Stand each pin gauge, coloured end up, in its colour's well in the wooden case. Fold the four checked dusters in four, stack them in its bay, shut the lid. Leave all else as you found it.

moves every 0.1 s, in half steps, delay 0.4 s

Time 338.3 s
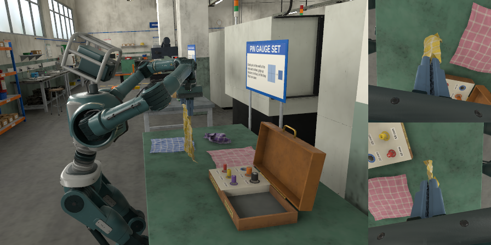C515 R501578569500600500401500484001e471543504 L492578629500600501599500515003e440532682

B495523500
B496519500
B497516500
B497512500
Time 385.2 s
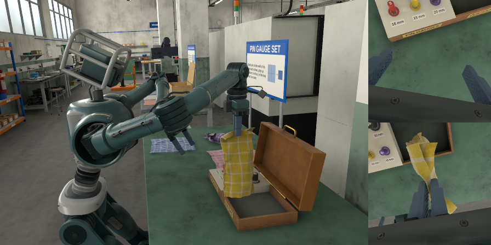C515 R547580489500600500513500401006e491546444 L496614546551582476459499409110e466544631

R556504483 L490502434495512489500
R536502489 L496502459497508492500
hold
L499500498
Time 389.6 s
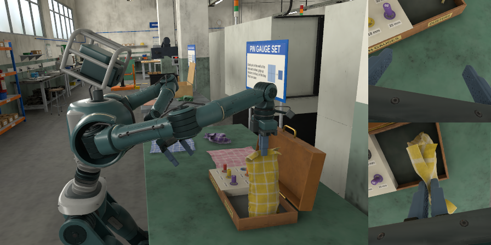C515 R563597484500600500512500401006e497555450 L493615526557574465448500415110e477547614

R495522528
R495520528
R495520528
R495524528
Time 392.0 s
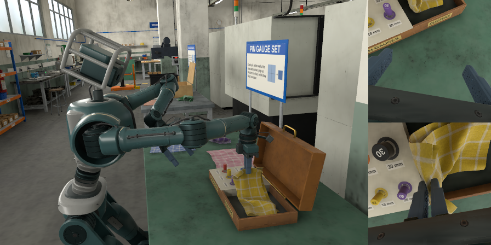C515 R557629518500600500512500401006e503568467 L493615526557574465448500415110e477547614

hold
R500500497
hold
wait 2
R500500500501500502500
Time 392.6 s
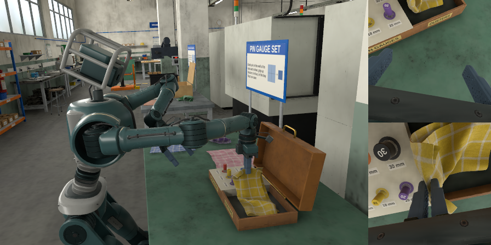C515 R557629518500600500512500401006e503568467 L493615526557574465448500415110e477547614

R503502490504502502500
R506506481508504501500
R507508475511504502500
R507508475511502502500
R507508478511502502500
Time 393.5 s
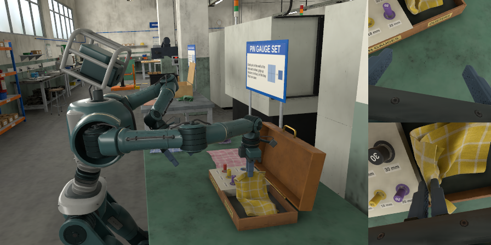C515 R559631513498600508509508401006e502570460 L493615526557574465448500415110e477547614

R503518476511502502500
R506516477511500502500
R506516477511500502500
R506518477508500501500
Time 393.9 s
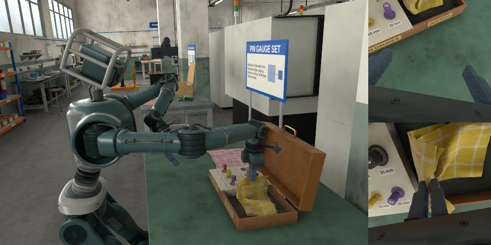C515 R560634508497599515508515402006e501573455 L493615526557574465448500415110e477547614

R504518478508500501500
R502518479510500500500
R503518481508500501500
R503520481508500501500
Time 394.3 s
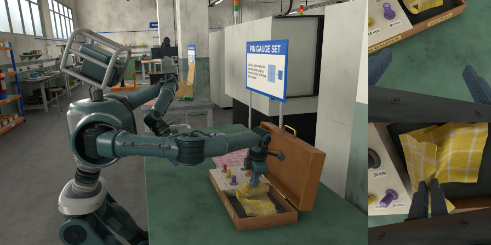C515 R561638502496597524508524403006e499576450 L493615526557574465448500415110e477547614

R505520482508500501500
R503520481508500501500
R503520481508500501500
R505518479507500500500
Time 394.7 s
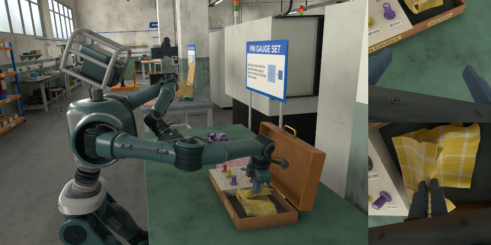C515 R561641498495596529508529405006e498580447 L493615526557574465448500415110e477547614

R503520481506500501500
R501522484
R500524490
R501526492
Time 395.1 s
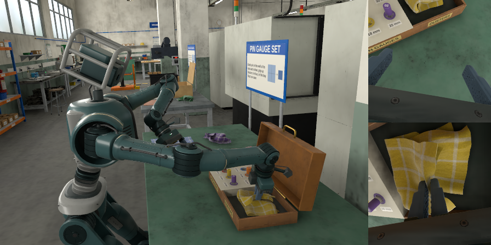C515 R562646494494594535507535407006e497583445 L493615526557574465448500415110e477547614

R501524492
R501514494
R500506497
hold
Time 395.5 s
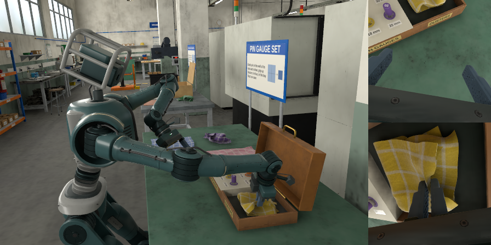C515 R562650491494593537507537407006e497586445 L493615526557574465448500415110e477547614

hold
R500500500502500499518
hold
hold
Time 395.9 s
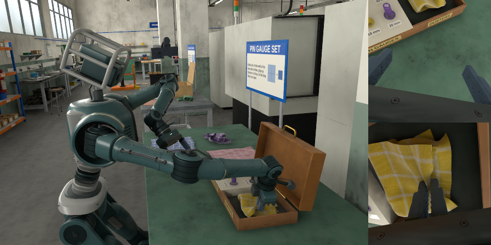C515 R562653490494593537507537407006e497587445 L493615526557574465448500415110e477547614

hold
hold
hold
R503484493497500500500
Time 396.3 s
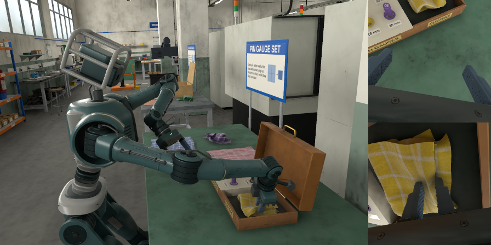C515 R562653490494593537507538408024e496587445 L493615526557574465448500415110e477547614

R502466486496500501500
R503458483493502500500
R503460483493500500500e500468493
R503462483493500500500
R500458486492500499500
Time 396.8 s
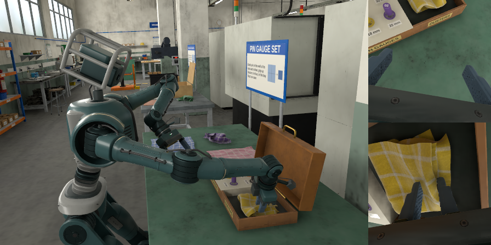C515 R563650489494593536507536407024e496585444 L493615526557574465448500415110e477547614

R479454498486500498500
R456448511483498497500
R445446516481496497500
R444444517478496496500
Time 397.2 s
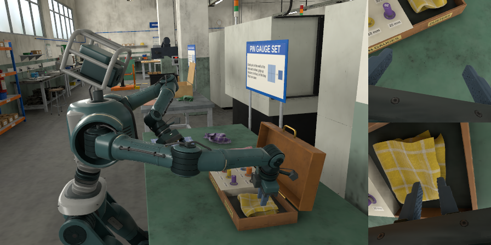C515 R562640485495595529507530405024e496579443 L493615526557574465448500415110e477547614

R446444521478498496500
R445444519479498498500
R445444519479498498500
R448448517481498497500
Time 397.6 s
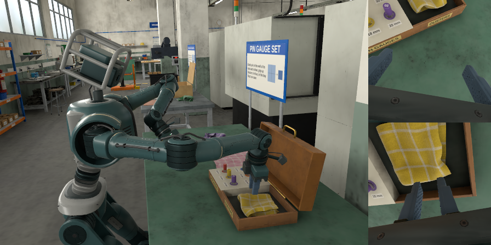C515 R551628489498599515510515402024e493570437 L493615526557574465448500415110e477547614

R466468511487498499500
hold
hold
hold
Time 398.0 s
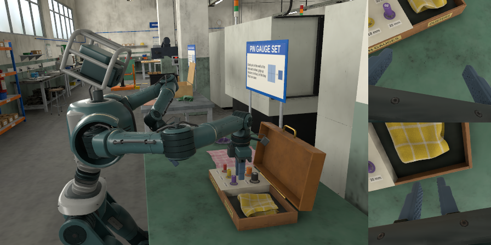C515 R542618493500600502511502401024e492562436 L493615526557574465448500415110e477547614

hold
hold
R513528515
R523556530
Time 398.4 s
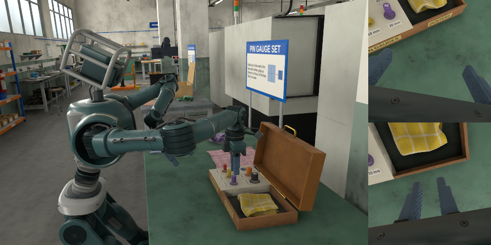C515 R540617493499600500511500401024e492561436 L493615526557574465448500415110e477547614

R528570537502500499500
R528568534
R527568532 L500500500
R527568535
R527568535
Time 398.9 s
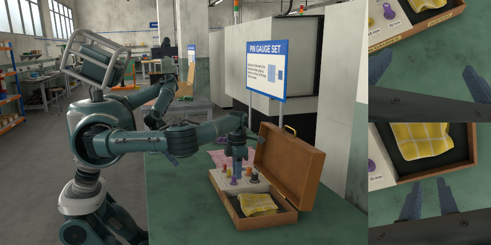C515 R545628499500600500511500401024e496566442 L493615526557574465448500414110e477547614

R526564533e513528547
R517540520
R506514508
hold
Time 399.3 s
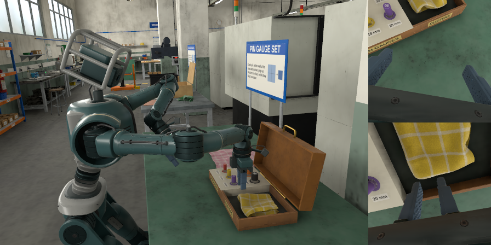C515 R551642506499600500511500401024e500573451 L493615526557574465448500414110e477547614

hold
R502500499
R502504499
R500508500
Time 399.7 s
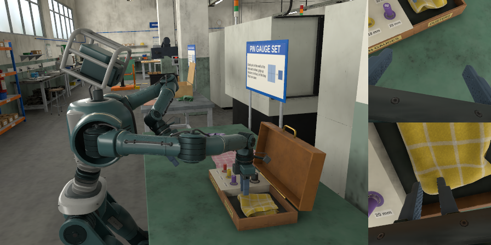C515 R552646508500600500511500401024e501575455 L493615526557574465448500414110e477547614

R500512500
R499512498
R499512498
R500512500
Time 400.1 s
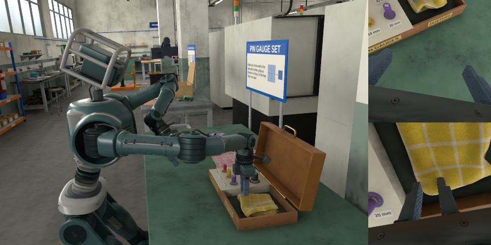C515 R552647508500600500511500401024e501576455 L493615526557574465448500415110e477547614

R500512500
R500512500
R500512500
R500512500
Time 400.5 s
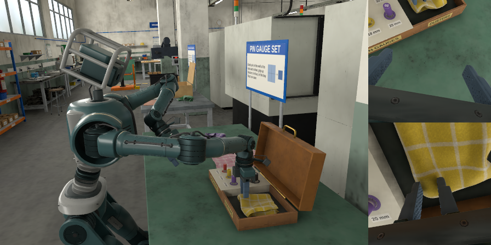C515 R552649507500600500511500401024e501577456 L493615526557574465448500415110e477547614

R500512500
R499512498
R499512498
R500512500
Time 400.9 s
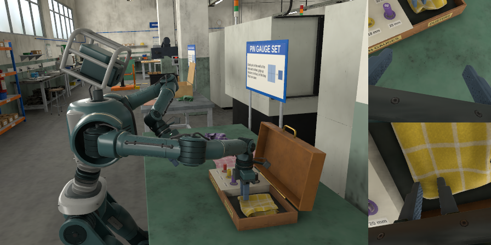C515 R552652507500600500511500401024e501578456 L493615526557574465448500415110e477547614

R500512500
R500514500500498500500
R500516500
R500500500500500500500
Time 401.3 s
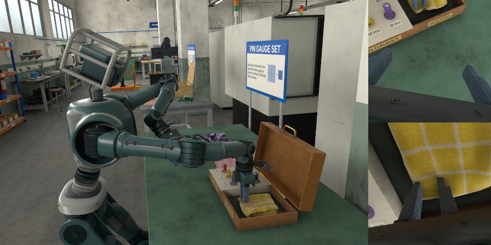C515 R552654507500600500511500401024e501579456 L493615526557574465448500415110e477547614

hold
hold
hold
hold
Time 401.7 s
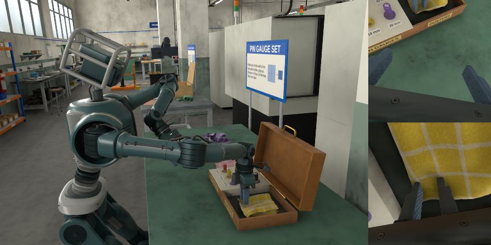C515 R552655507500600500512500401024e501580456 L493615526557574465448500415110e477547614

hold
R501496502
R500474500
R498452501
R497438500
R492436499
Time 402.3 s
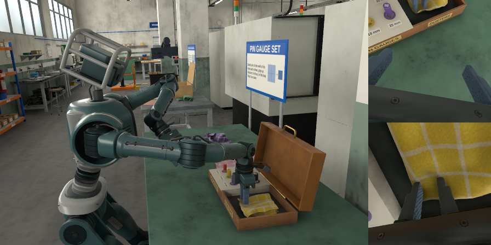C515 R552655507500600500512500401024e501580456 L493615526557574465448500415110e477547614

R466436497500504500500
R442436494500508500500
R429436493500510500500
R427436493500510500500
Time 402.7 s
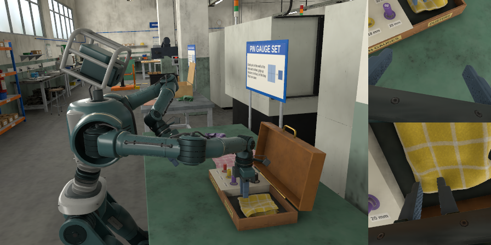C515 R552645507500600500512500401024e501574454 L493615526557574465448500415110e477547614

R425436494500510500500
R425436494500508503500
R425436494500508503500e479462470
R431440495500510500500
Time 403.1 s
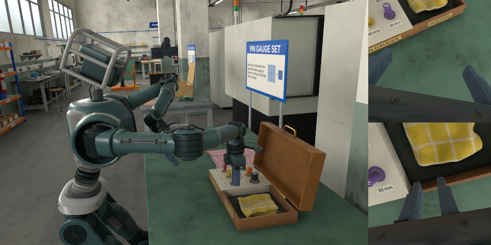C515 R540631506501600500506500400024e497567444 L493615526557574465448500415110e477547614

R456462497
hold
R500500500500500503500
R500502500
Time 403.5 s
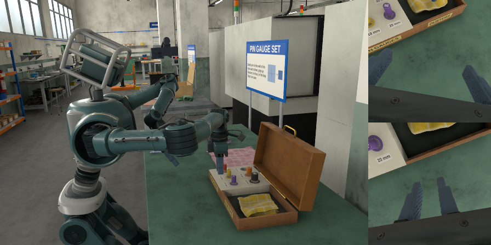C515 R524618505501600500500500400024e492559437 L493615526557574465448500415110e477547614

hold
B500501500
B500503500
B499505500
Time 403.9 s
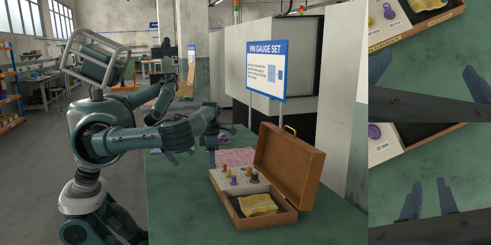C515 R521614505501600500498500400024e491559436 L493615526557574465448500414110e477547614

B499508500
B499510500
B499512500
B498514500
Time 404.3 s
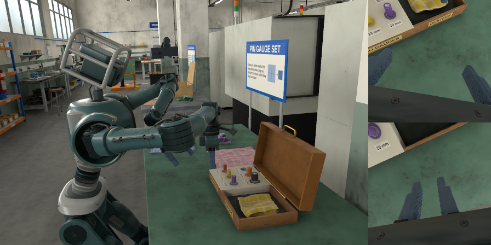C515 R520615507500600500498500400024e491559437 L493615527557574465448500415110e477547615

B498517500
B498519501
B498521501
B497522500
